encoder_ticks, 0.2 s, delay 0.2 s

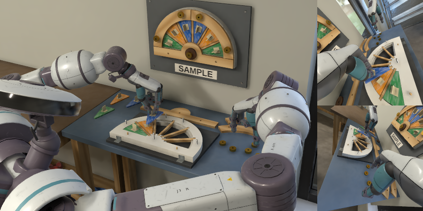R joints 137 36 -94 77 126 -68 -51, 846 -89 950, 0 1 -100, 5 100 1, 60, tips 21 3 154, 21 113 155, 9 54 93. L joints 110 70 -60 114 91 -63 0, 717 281 942, 6 -7 -100, -74 67 -9, 0, tips 21 -49 153, 25 -66 155, 9 -55 79. Torso joints 264. Camera -110 -924 1755, 51 72 -48, 80 -60 -5
3609,2462,973,2925,3480,1272,1467,60,21,3,154,21,113,155,9,54,93,3305,2842,1366,3341,3081,1328,2051,0,21,-49,153,25,-66,155,9,-55,79,264

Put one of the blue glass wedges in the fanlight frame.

3609,2463,974,2926,3480,1273,1467,60,21,3,154,21,113,155,9,55,93,3285,2803,1351,3337,3012,1351,2097,0,23,-62,148,27,-53,150,9,-55,79,264
